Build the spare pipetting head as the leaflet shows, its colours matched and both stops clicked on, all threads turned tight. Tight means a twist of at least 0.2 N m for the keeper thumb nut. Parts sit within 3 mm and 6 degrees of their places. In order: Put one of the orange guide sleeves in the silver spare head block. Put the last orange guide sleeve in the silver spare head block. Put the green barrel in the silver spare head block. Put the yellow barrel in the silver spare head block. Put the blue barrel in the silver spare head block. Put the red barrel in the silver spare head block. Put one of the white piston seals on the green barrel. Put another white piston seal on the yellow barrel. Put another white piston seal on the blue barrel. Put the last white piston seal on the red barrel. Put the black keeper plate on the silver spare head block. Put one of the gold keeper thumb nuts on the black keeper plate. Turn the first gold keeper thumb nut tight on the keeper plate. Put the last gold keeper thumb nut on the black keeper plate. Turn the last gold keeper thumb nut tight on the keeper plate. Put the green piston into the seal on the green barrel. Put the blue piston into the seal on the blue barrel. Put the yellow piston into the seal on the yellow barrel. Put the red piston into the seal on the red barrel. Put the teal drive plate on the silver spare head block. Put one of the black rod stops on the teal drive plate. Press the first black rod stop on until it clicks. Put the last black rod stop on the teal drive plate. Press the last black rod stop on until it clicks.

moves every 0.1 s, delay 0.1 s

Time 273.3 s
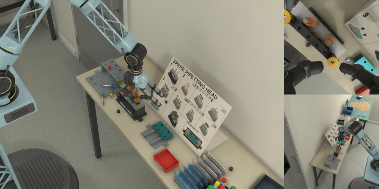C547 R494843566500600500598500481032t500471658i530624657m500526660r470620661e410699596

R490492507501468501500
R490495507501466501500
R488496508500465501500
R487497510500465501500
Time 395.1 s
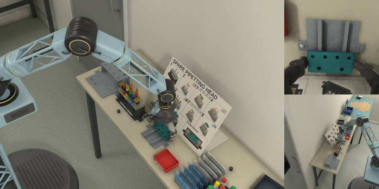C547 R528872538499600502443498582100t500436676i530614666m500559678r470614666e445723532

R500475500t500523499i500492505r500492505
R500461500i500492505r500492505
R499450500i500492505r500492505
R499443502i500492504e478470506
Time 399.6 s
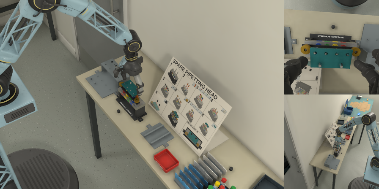C547 R489836582499600503442497582108t500432676i530600673m500563678r470604672e412687552

Rm500504500r500513490
Rt500499500i500513491r500511491
Ri500509493
Rt500502499i500507495r500506495
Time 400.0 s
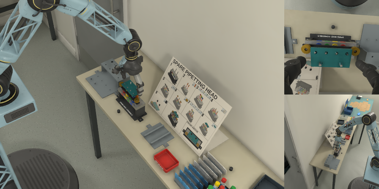C547 R488836582498600503442497582116t500428677i530620661m500567678r470620660e411687552

R497498497t500500499m500497500
R490494494t500503500i500502498m500493500
R482492489t500506500m500490500
R476493486t500509500m500488500
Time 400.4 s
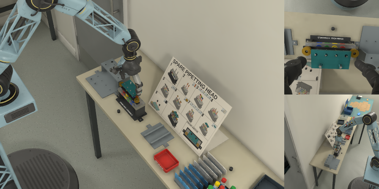C547 R486835581498600503442497582110t500430676i530624657m500563678r470624657e409686552

R475502485t500511500m500488500
R478512487t500509500m500488499
R483522490t500508500m500488494
R488527493t500507500m500488489
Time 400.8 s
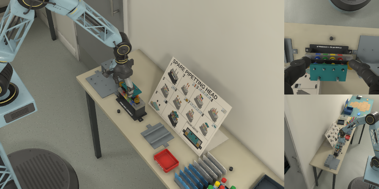C547 R477837576499600503442497582085t500440676i530624657m500549677r470624657e403682549

R491530495t500508500m500489485
R493531496t500509499m500490487
R495531497t500510495m500490493
R496531497t500511490m500490497
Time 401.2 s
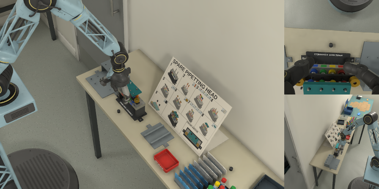C547 R473849574498600503442497582061t500449676i530624657m500534662r470624657e409686549

R496532498t500511485m500490499e520515506
R497532498t500511486m500494500e521516507
R497532499t500510491m500495500e521517506
R498531498t500508496m500496500e521518505
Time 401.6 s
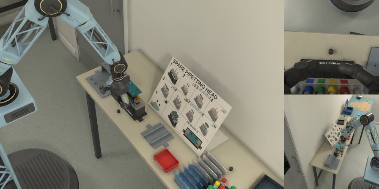C547 R472862573498600503442497582037t500464660i530624657m500524660r470624657e417692551

R498529499t500506499e519518505
R499525500t500505500e517516505
R499518500t500505500e512511503
R499508499500500500500t500506500e506505502
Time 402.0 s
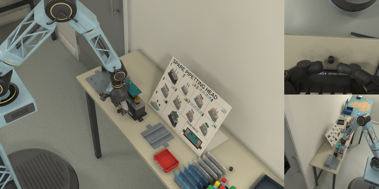C547 R471873573498600503442497582026t500471658i530624657m500520660r470624657e425699553

Re501501501
R500499500t500505500
Rt500501499i500499501m500496498r500499501
R501501500t500501500i500501500m500499500r500501500
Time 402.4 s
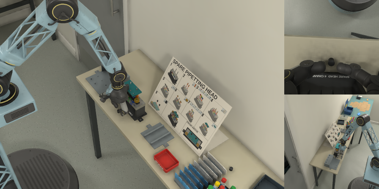C547 R471874572498600503442497582021t500476658i530624657m500520660r470624657e427700553

R500505501m500499500
R500509501t500501501m500502501
R500511501t500501500
R501509500
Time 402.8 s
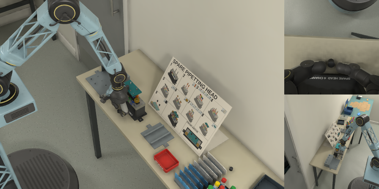C547 R471876573498600503442497582019t500477658i530624658m500519660r470624657e428701554

R500506500
hold
hold
hold
Rt500504500m500497500
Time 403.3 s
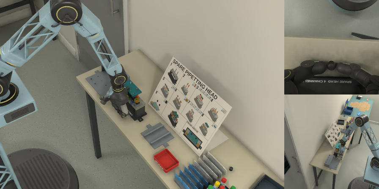C547 R471878573498600503442497582020t500477658i530623658m500520660r470624658e430703554

Rt500505500m500495500
Rt500505500
Rt500504500m500495500
Rt500500499i500501499m500498499
Rt500501498i500498501m500495497r500498502
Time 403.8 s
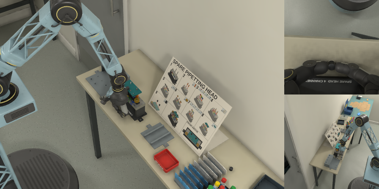C547 R471878573498600503442497582012t500481658i530623658m500517661r470624658e430703554

Rt500503497i500494505m500493495r500493506
Ri500492507m500493496r500490508
R500498500t500505498i500493505m500493497r500491507
R500494500i500494504r500492506
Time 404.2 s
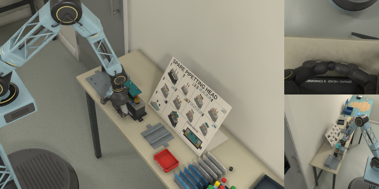C547 R471878573498600503442497582011t500481657i530615665m500515659r470617664e430703554

R500485500i500495503r500492505
R500475500i500493505r500492505
R501462501500501500500i500492505r500493505
R503451503i500494504r500492505
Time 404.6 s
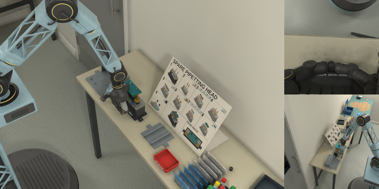C547 R471871573498600503442497582011t500481657i530608670m500516659r470607670e426699553

R504444504i500499500r500494503
R504441505500501500500i500499500r500500499
R509444509500503500500r500500499e465476501
R515449517499506500500i500497502r500497501
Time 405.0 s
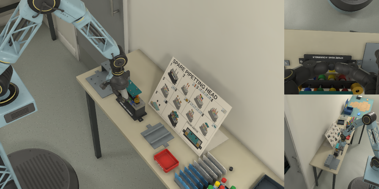C547 R473849574499600503444497583011t500481657i530603673m500516659r470602673e412687550

R524463527498510501500i500496502r500494503
R531482534498514500500r500493503
R530499533498513500500
R523508526499508500500
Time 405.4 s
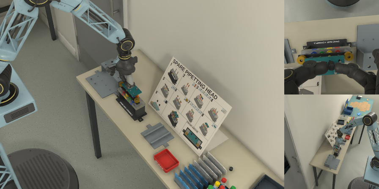C547 R483837585499600501457499590011t500481657i530599675m500516659r470596675e406684556

R513507514499504500500i500498501
R505504505500502499500
hold
hold
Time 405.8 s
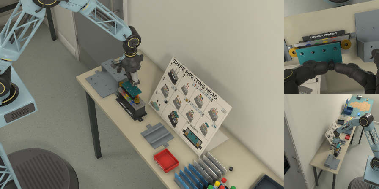C547 R488839590499600500462500592011t500481657i530598675m500516659r470595676e411688561

hold
R501501500502500500500
R501502500504500501500
R500504499
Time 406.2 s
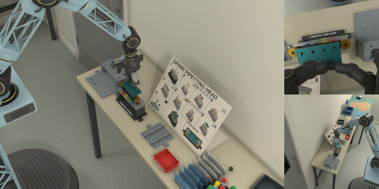C547 R488839590500600501462499592011t500481657i530597676m500516659r470595676e411688561

R500505499502500501500
R499506500
R500506500
R500505499
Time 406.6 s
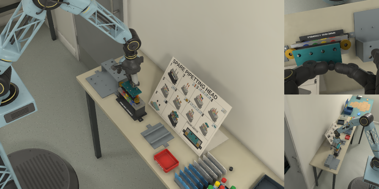C547 R488841590499600504462496592011t500481657i530597676m500516659r470595676e413689559

hold
R500500500
hold
hold
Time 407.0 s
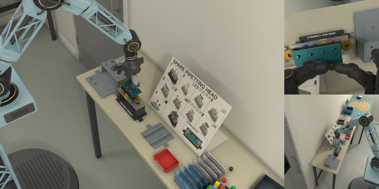C547 R488842590499600504462496592011t500481657i530597676m500516660r470595676e414690559

Rt500502499m500496498
Rt500501500m500499500
Rt500499500m500501500
Rt500499500
Rt500498500m500501500
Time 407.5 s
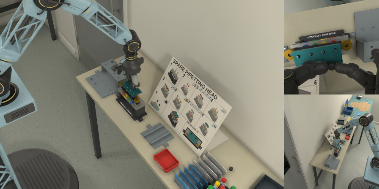C547 R488842590499600504462496592013t500481657i530597676m500517660r470595676e414690559

Rm500501500
Rt500498500
hold
R500498500t500499500i500502499m500501500r500502499
R500494500498500499500i500514492r500514492
R500490500i500517490r500520489
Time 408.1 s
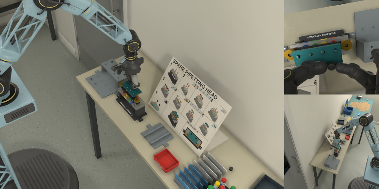C547 R488842590498600504462496592017t500478657i530597676m500518660r470595676e414690559

R499490501497500499500i500516490m500501500r500518490
R500492499i500513490r500513491
Ri500511491r500511491
Ri500509493r500509493
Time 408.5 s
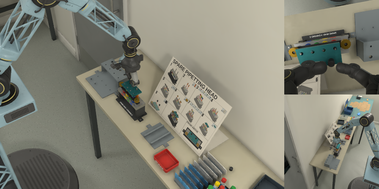C547 R488838590500600501462499592018t500478657i530615665m500519660r470615665e411688560

hold
Ri500502498r500503498
Rt500502501m500498500r500501499
Rt500505501i500502498m500495500
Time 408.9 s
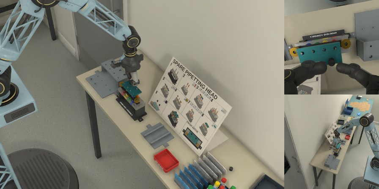C547 R488838590500600501462499592018t500478657i530623659m500519660r470624657e411688560

hold
Rt500504500m500495500
Rt500504500m500495500
Rt500504500m500495500
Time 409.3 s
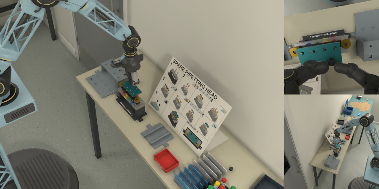C547 R488838590500600501462499592009t500483658i530622660m500515660r470622659e411688560

Rt500504500m500495500
Rt500504500m500495500
Rt500504500m500496500
Rt500505500
